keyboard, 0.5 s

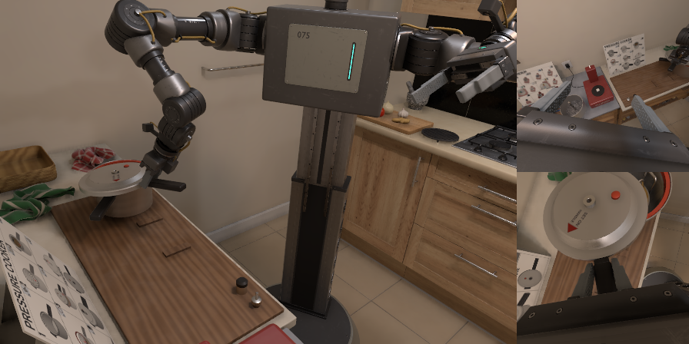R -286 538 989, -45 87 20, 40 0 92, 32. L 317 163 650, -79 51 -33, -20 30 93, 110. Base. Camera 1584, 2 45 89, 100 -5 0

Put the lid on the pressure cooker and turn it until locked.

R> a47 f17 w46 i3 e17 j4 x32
